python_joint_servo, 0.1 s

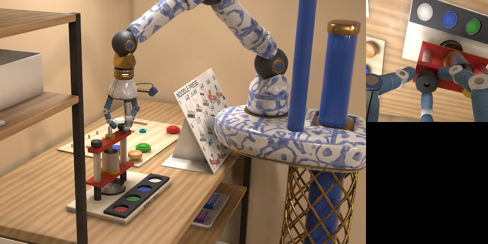R joints -39 38 10 86 -9 56 -19, 428 378 198, 3 0 -100, 31 95 1, 37, tips 0 -26 146, 23 13 146, -24 13 146. Torso joints 593. Base. Camera -263 1782 725, 32 -90 -31, -94 -34 3
arm.servo_j([-0.688, 0.660, 0.178, 1.506, -0.159, 0.970, -0.336])
arm.gripper.move(0.037)
arm.move_thumb(0.000, -0.026, 0.146)
arm.move_index(0.023, 0.013, 0.146)
arm.move_middle(-0.024, 0.013, 0.146)
torso.move(0.593)
base.move(0.000, 0.000, 0.000)

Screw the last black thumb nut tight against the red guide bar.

arm.servo_j([-0.634, 0.665, 0.254, 1.506, -0.208, 0.978, -0.749])
arm.move_thumb(0.000, -0.027, 0.146)
arm.move_middle(-0.024, 0.014, 0.146)
